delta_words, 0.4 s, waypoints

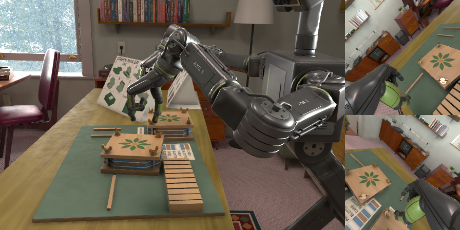R -74 267 1189, 2 99 -10, -95 -1 -31, 29, tips 15 17 125, 15 77 126, 6 44 74, -10 41 66, -22 39 59. L -71 268 807, 0 100 0, 98 0 -19, 28, tips 15 -17 125, 15 -77 125, 6 -43 74, -10 -40 66, -21 -39 60. Base. Camera 508, 1 31 95, 100 -2 0

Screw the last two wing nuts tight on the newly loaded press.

done
